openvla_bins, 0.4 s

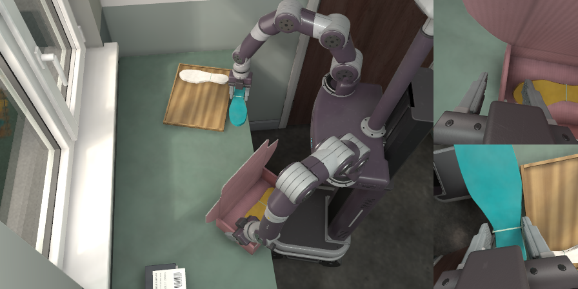R 97 -212 1772, -1 64 77, -99 -12 8, 55. L 68 305 1475, -40 13 91, 67 -64 38, 60. Base. Camera 1541, 0 -52 -85

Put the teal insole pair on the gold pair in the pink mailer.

128 128 128 128 128 128 121 128 130 132 128 128 128 155 128 128 128
